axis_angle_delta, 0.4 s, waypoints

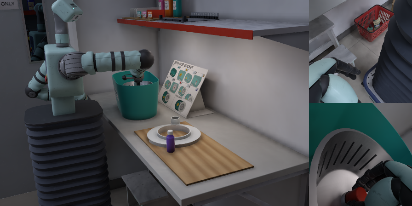R 408 91 993, 2 3 -100, 33 94 4, 15, tips 13 24 104, 19 51 105, 5 52 105. L 86 243 770, -53 -35 -77, -85 22 49, 81, tips 13 10 103, 18 -89 104, 3 -90 105. Base. Camera -94 -1700 1501, 30 91 -29, 94 -33 -5

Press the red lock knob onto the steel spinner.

right position: 0.0 -0.1 0.1; rotation: -0.69 0.71 -0.15 0.5; gripper: 0.0; thumb: 0.2 1.9 -0.6; index: 0.0 -0.8 -0.3; middle: 0.0 -1.0 -0.4
left position: 0.1 0.0 0.0; rotation: -0.39 0.92 -0.01 0.1
base: 0.0 0.0 0.0
